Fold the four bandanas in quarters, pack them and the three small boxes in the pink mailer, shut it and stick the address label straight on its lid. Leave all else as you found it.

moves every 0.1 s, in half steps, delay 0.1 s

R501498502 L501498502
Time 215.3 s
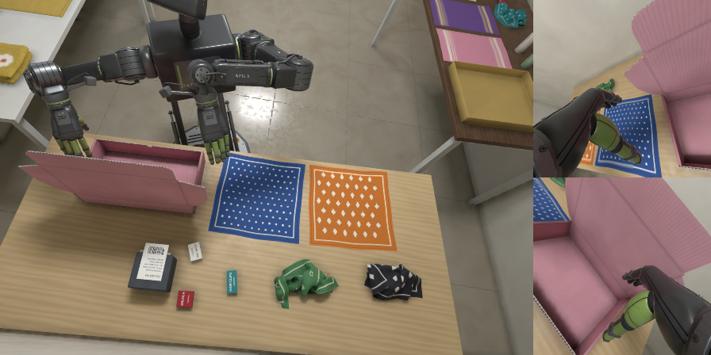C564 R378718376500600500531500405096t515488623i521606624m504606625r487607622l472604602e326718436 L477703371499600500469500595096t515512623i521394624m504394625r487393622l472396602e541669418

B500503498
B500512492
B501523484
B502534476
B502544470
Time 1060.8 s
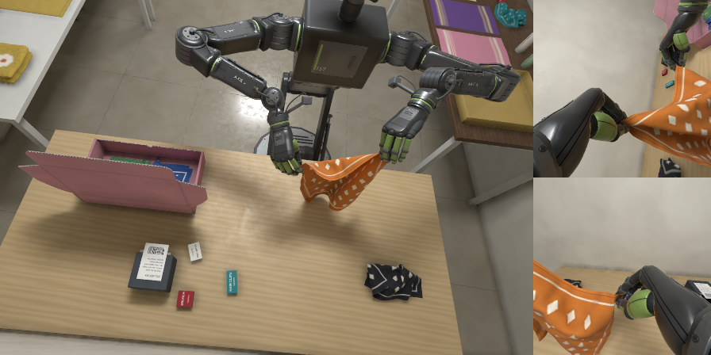C564 R548700355555577469477479405000t515545622i521555625m504554624r487552621l472553609e461663433 L600667348498584446577536553000t512462625i520451625m504452626r487453622l472451609e690654409

R489472504498502522500 L509510504507476512500e498494501
R489470504498502522500 L509508504507474512500
R486470503501500522500 L509506504509474511500
R486472503501500522500 L507510505509476511500
R488470502498502522500 L509510504507476512500
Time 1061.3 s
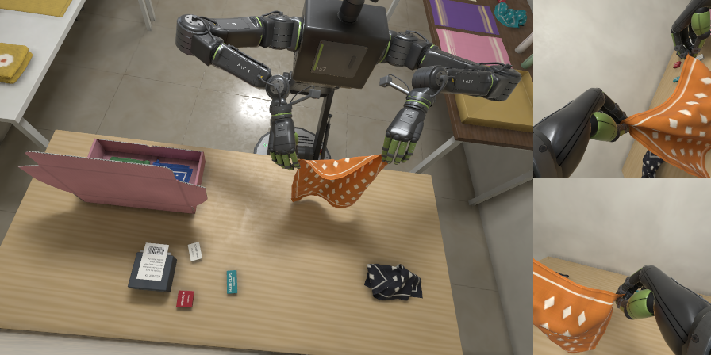C564 R543693355538587468482474405000t515545622i521555625m504554624r487552621l472553609e463654434 L602670349500588452558539572000t512461625i520451625m504452626r487453622l472451609e689653408

R489470504498502522500 L509508504507474512500
R489468504498502522500 L509508504509474511500
R489468504498502522500 L509508504509476511500
R489468504501500522500 L508508502507476512500
R489468504501500522500 L508508502507476512500
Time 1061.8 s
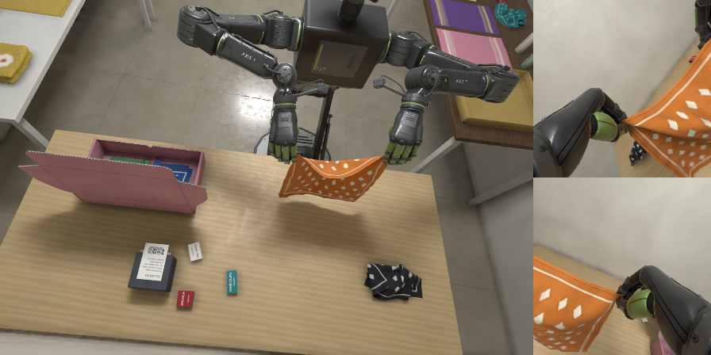C564 R539687356520592467486469406000t515546622i521555625m504554624r487552621l472553609e466648434 L604673350500591458537539584000t512462625i520451625m504452626r487453622l472451609e687653407

R489466504498502522500 L509508504507476512500
R489466504498502522500e515470503 L507508505509474511500
R489466504500502521500e516468505 L507508505509476511500
R490472503500500516500 L506506503505482509500
R495480503500500512500 L505504502503486505500
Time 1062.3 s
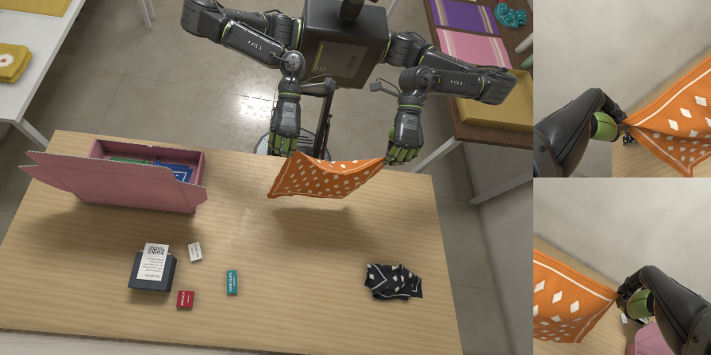C564 R535678356500594466492466406000t515546622i521555625m504554624r487552621l472553609e470639435 L606676350498594465511535593000t512461625i520451625m504452626r487453622l472451609e684653405

R499490503499500507500 L504500503502492503500
L501498502
hold
hold
hold
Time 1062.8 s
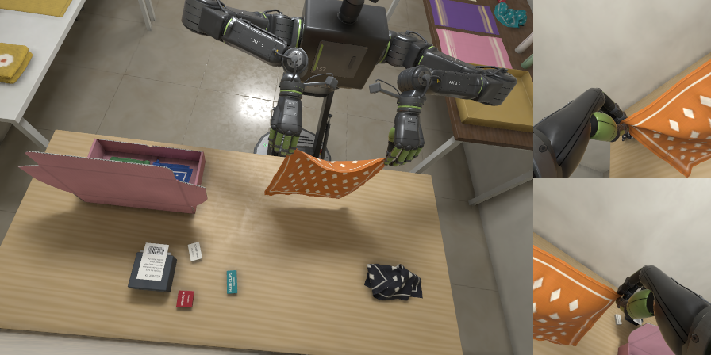C564 R535677356497594466493466406000t515546622i521555625m504554624r487552621l472553609e470638435 L606677350497594466507534594000t512461625i520451625m504452626r487453622l472451609e684653404

hold
hold
hold
hold
hold
hold
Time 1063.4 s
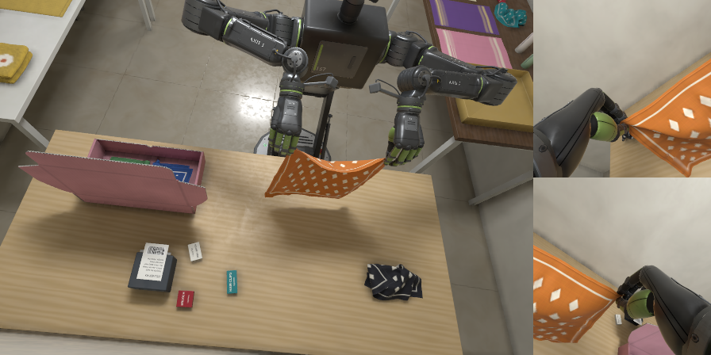C564 R535677356497594466493466406000t515546622i521555625m504554624r487552621l472553609e470638435 L606677350497594466507534594000t512461625i520451625m504452626r487453622l472451609e684653404

hold
hold
R499498514502500499500 L505498513502500499500e506492506
R498498529503500498500 L509498525504500500500
R497498543504500500500 L510498535505500502500
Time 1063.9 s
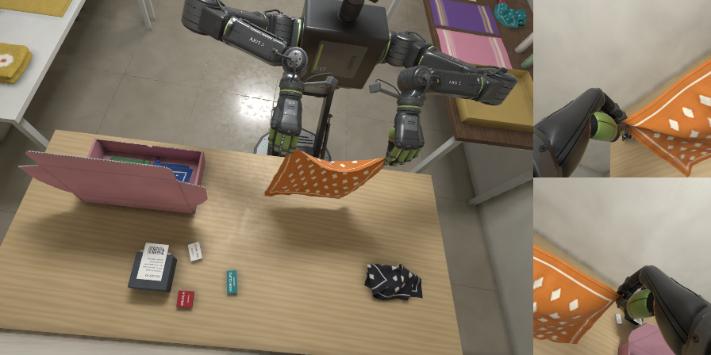C564 R534677358498594467493467406000t515546622i521555625m504554624r487552621l472553609e469638436 L607677352498594467507533594000t512461625i520451625m504452626r487453622l472451609e685652406

R497500552507500501500 L511500544507500501500
R499502556509500500500 L513502548508500498500
R501502555509500500500 L511504549508500498500
R502504554509500500500 L508504551509500500500
R504506557509500500500e494494522 L507504553509500500500
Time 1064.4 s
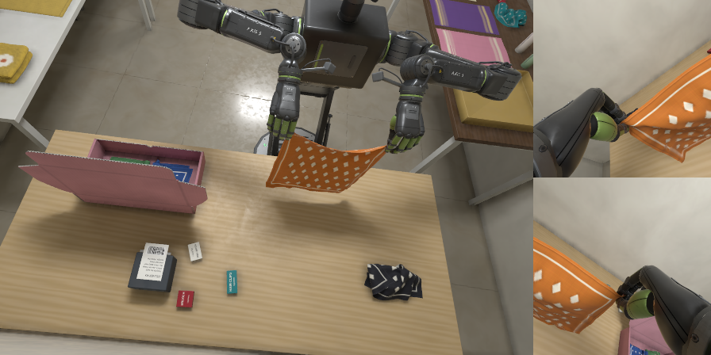C564 R534678372498596473493473404000t515546622i521555625m504554624r487552621l472553609e466639442 L610678364498596473507527596000t512461625i520451625m504452626r487453622l472451609e688652409

R508508560511500499500e494492522 L507508558511500499500
R506512556511500499500e495498516 L504512557511500499500
R505518538 L503518537509500500500
R502524515504500500500 L502524515e504502503
R499534489500500500500 L500534491498500501500
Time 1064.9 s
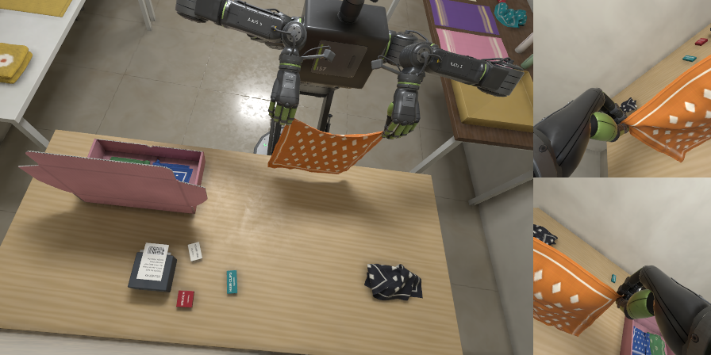C564 R535682385499598480492480402000t515546622i521555625m504554624r487552621l472553609e465639445 L611682377498598481508519598000t512461625i520451625m504452626r487453622l472451609e690651410

R499542473496500500500 L499540473494500501500
R498544467494500501500 L498544467493500499500
R498542464492500502500 L498542464493500499500
R497540465491500500500 L497538465491500500500
R497536465491500500500 L498536467492500502500
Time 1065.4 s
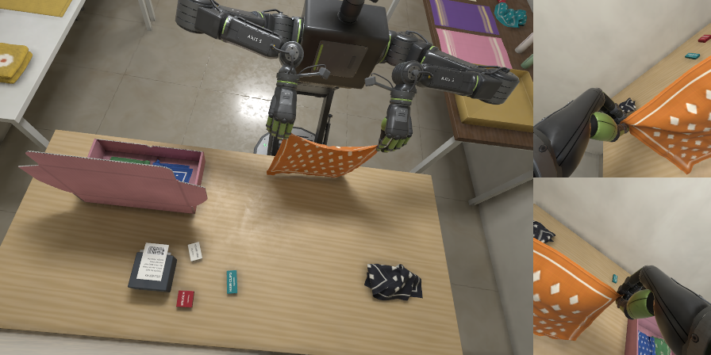C564 R534694376498597476493476403000t515546622i521555625m504554624r487552621l472553609e465644438 L610693368499597476507524597000t512461625i520451625m504452626r487453622l472451609e689659407

R497532465491500500500e506514478 L498534467492500502500
R498534464492500502500e507514476 L498534464491500500500
R497532463492500502500e507518476 L497532463493500499500
R497532461491500500500e505520476 L497532461494500501500
R495532462493500499500e506518478 L497530461492500502500
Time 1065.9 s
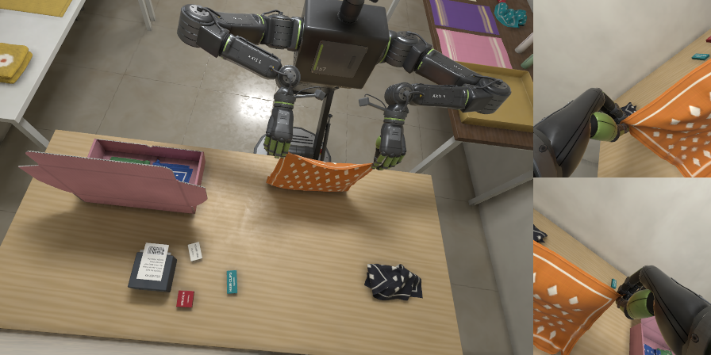C564 R533703365497595469493469405000t515546622i521555625m504554624r487552621l472553609e466649432 L610703357498595469507531595000t512462625i520451625m504452626r487453622l472451609e688666405

R497530461493500499500 L497530463491500500500
R497530461492500502500 L497530461491500500500
R497528461492500502500 L498528460492500502500e491516491
R497528461491500500500 L498528460492500502500
R497528461491500500500 L498528460491500500500
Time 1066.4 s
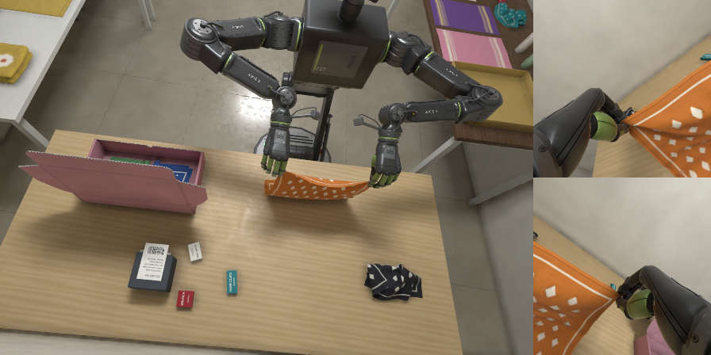C564 R532712353497593463493462408000t515546622i521555625m504554624r487552621l472553609e469655425 L609712345497593462507538592000t512462625i520451625m504452626r487453622l472451609e686671402

R497528461491500500500 L497528461491500500500
R496528459491500500500 L497528461491500500500
R497528458489500501500e514522476 L497528458489500501500
R497526458489500501500e517518477 L497526458489500501500
R498524460491500500500 L496524459492500502500
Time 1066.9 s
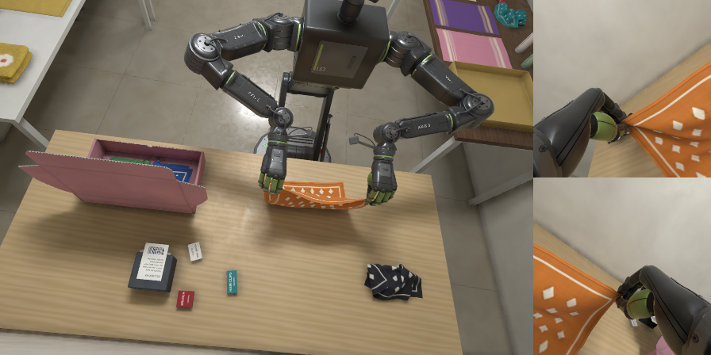C564 R531720342497590456493456411000t515546622i521555625m504554624r487552621l472553609e471660420 L608720334497590456507544589000t512462625i520451625m504452626r487453622l472451609e684676400

R497524461491500500500 L497524458492500502500
R496524459489500501500 L497524458489500501500e483514489
R497524458489500501500 L496524459489500501500
R497524458489500501500 L497524458489500501500
R497524458489498501500 L497526458489500501500
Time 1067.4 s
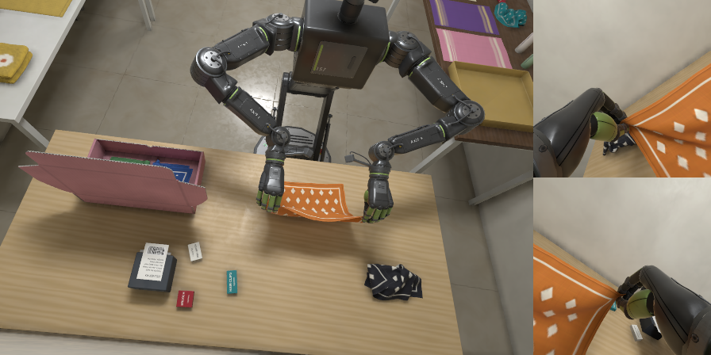C564 R531728328496585448493447415000t515546622i521555625m504554624r487552621l472553609e476669414 L606728320496585448506552585000t512462625i520451625m504452626r487453622l472451609e678683397

R497522458488500500500e521530479 L497522458487500501500
R498522460487500501500e524528477 L497520461487500501500
R497518470489500501500 L499516469489500501500
R497510479494500501500 L499512478
R500506491 L500506491496500500500
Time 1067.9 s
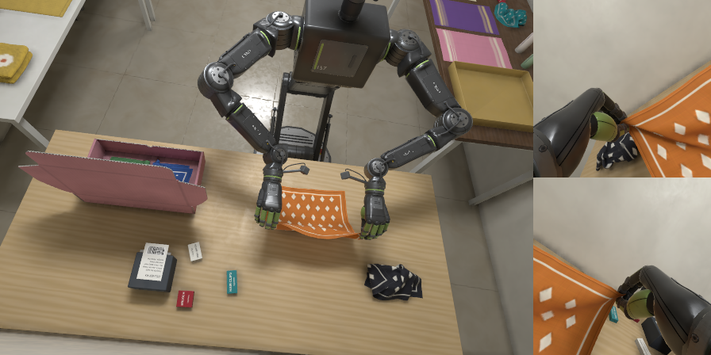C564 R530734317495580440494440421000t515546622i521555625m504554624r487552621l472553609e481675409 L606734309496580440506560580000t512462625i520451625m504452626r487453622l472451609e673689395

R500498500497500499500
R500496504
hold
hold
hold
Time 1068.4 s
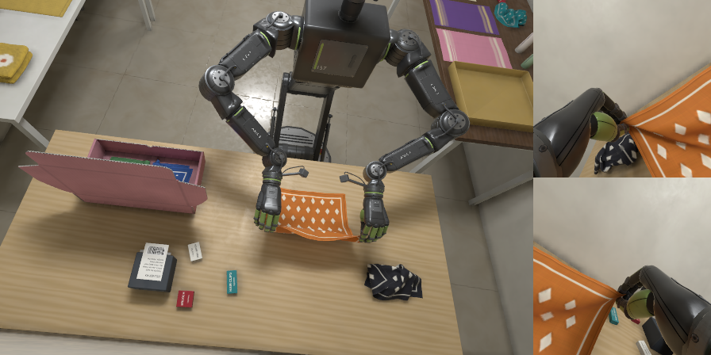C564 R530734316495579439494439421000t515546622i521555625m504554624r487552621l472553609e481676409 L606734308496579439506562579000t512462625i520451625m504452626r487453622l472451609e673689395

R500498500 L500498500
R500496500
hold
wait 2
R497510502498500501500 L499510503498500501500
R495522503 L499522503
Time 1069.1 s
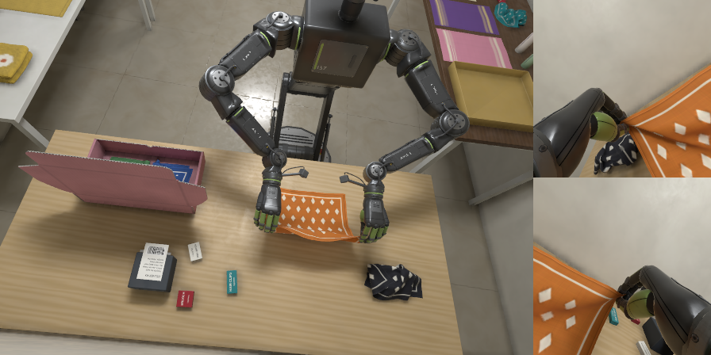C564 R529734316495579439494438422000t515546622i521555625m504554624r487552621l472553609e481677409 L606734308496579438506562578000t512462625i520451625m504452626r487453622l472451609e672690395

R493534504496500500500 L497532504496500500500
R494536506 L498536505
R497536511496500500500 L500536509496500500500
R501528518496500500500e503522501 L502528515
R503524530e497512504 L503524530498500501500
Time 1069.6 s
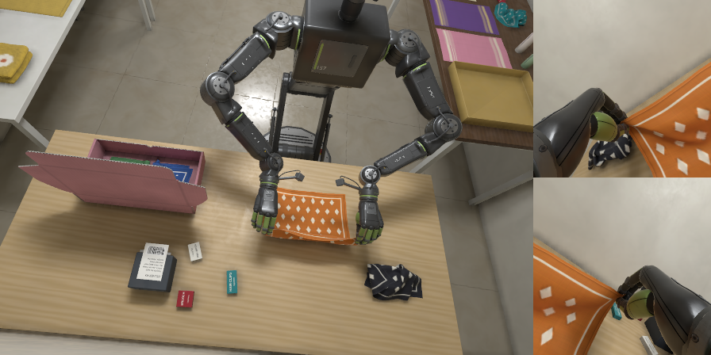C564 R528743316495577436494436423000t515546622i521555625m504554624r487552621l472553609e481683410 L605743308495577436506564577000t512462625i520451625m504452626r487453622l472451609e671696395

R504520541498500501500e494512506 L504520541498500501500e513512511
R504520548498500501500e490516510 L504520548e513512511
R504518548497500499500e490514510 L504516548497500499500e513512511
R503518546 L503518546e511516512
R504516541 L504516544498500501500e511514512
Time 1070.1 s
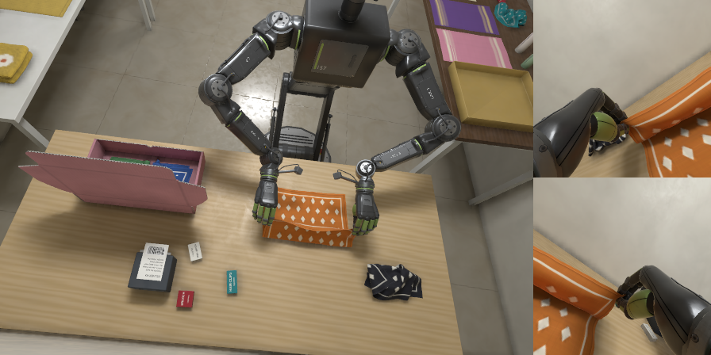C564 R529750328495575435494434425000t515546622i521555625m504554624r487552621l472553609e478687413 L606750320495575435506566575000t512462625i520451625m504452626r487453622l472451609e675701399

R504514541498500501500 L504514541e510510510
R504514544 L504514544
R504514544 L504512544
R504512544 L504512544498500501500
R504514544498500501500 L504512544
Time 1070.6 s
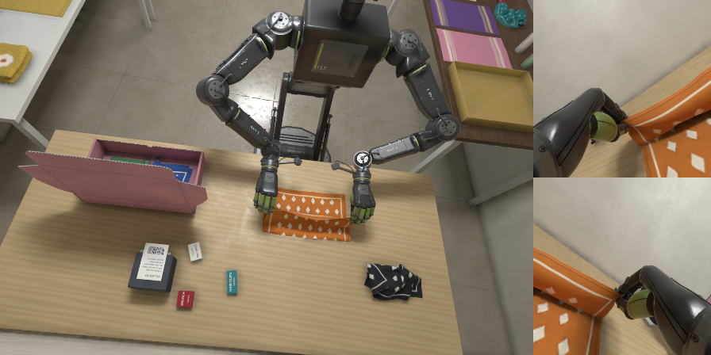C564 R530754340495575434494434425000t515546622i521555625m504554624r487552621l472553609e476691416 L607754332495575434506566575000t512462625i520451625m504452626r487453622l472451609e678704403

R504512544 L504514544e505510509
R504514544 L504512544
R505512543e488526520 L504512544
R504512544e488526520 L504514544499500498500
R503510542 L502510540
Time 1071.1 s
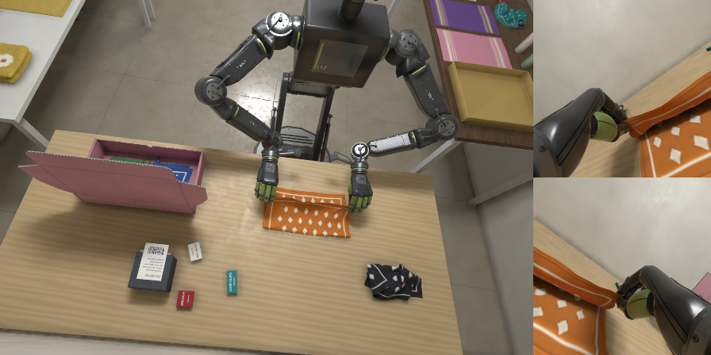C564 R531758351494574434494433426000t515546622i521555625m504554624r487552621l472553609e473697420 L608758343495574433505567574000t512462625i520451625m504452626r487453622l472451609e681708406

R503508535 L502508533500500500500
R502506524 L504504523
L502502512
hold
hold
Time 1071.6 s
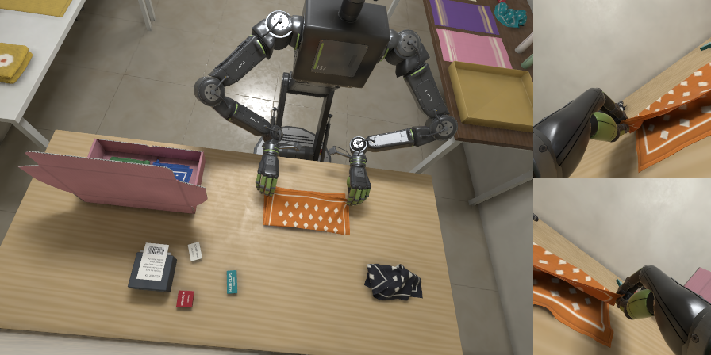C564 R531760358494574433494433426000t515546622i521555625m504554624r487552621l472553609e472699421 L609760350495574433506567574000t512462625i520451625m504452626r487453622l472451609e682710408

hold
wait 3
R499500507 L499500507
R500502512 L498502513
R498506517 L496506518
R497508520 L497508523e493506499
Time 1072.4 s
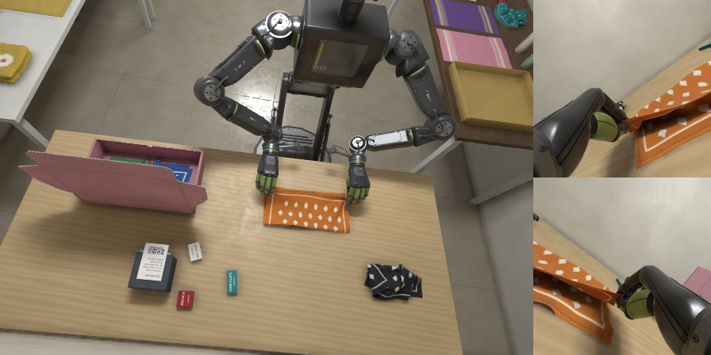C564 R531761359494574433494433426000t515546622i521555625m504554624r487552621l472553609e472700422 L608761352495574433506567574000t512462625i520451625m504452626r487453622l472451609e681711408

R498508522 L497508524
R500508521 L497508523
R500510521 L497510523
R500510521 L498510522
R500510521500498500500e494514515 L499510523
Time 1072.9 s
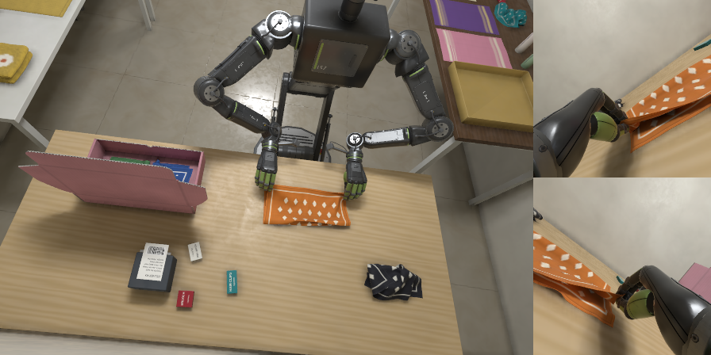C564 R530764365494574433494433426000t515546622i521555625m504554624r487552621l472553609e472702424 L607764357495574433506567574000t512462625i520451625m504452626r487453622l472451609e681713409

R500510521e494516517 L498510522
R498508517e496514514 L500508516
R500504512e498506505 L501504511
R501502506 L502502508
hold
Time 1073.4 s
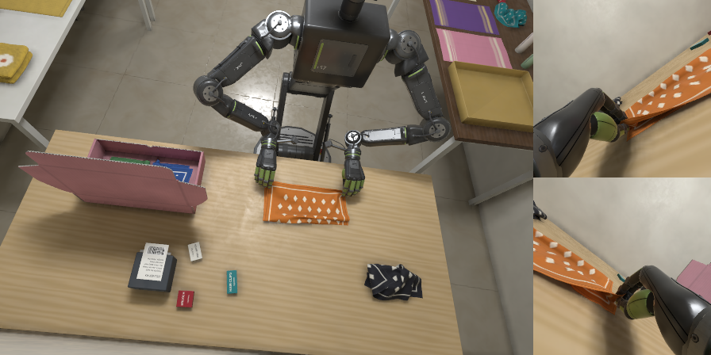C564 R530766368495574433494433426000t515546622i521555625m504554624r487552621l472553609e470705427 L607766361495574433506567574000t512462625i520451625m504452626r487453622l472451609e680715410

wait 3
Rt501506498i499493498m500501500r500501500l500502501 Lt504483494i501508497m500504497r500498500l500499501
Rt501496500i500501499m500505501r500507501l499507501 Lt504494497i501498500m499495499r500493500l498493501
Rt500486502i500508500m500510501r500511500l500513500 Lt503506499i501487501m500485499r499481502l499484501
Rt500482502i500511500m500511501r500514500l500510500 Lt502511500i499488500r500487500l500483500
Rt500485502i500510501r500508500l500507500 Lt501514501i500485500m500488500r501492499
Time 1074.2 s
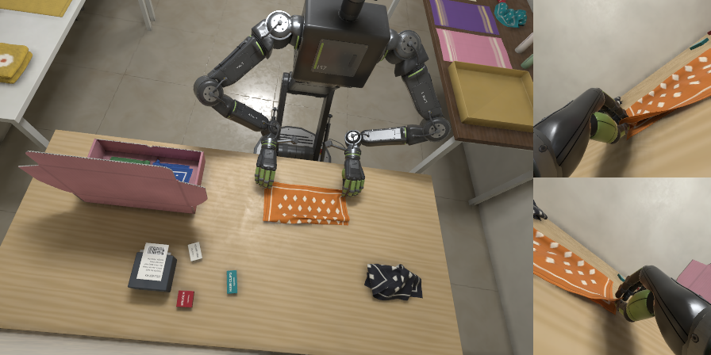C564 R530766368495574433494433426013t515534623i521561625m504563625r487562622l472564609e471705427 L607766361495574433506567574010t515465624i521441626m504440625r487438623l471437610e680715410

Rt500493501r500505500l501505500 Lt500508500i500492499m500493500r501495498l501494499
Li500496500
hold
hold
hold
Lt500500501
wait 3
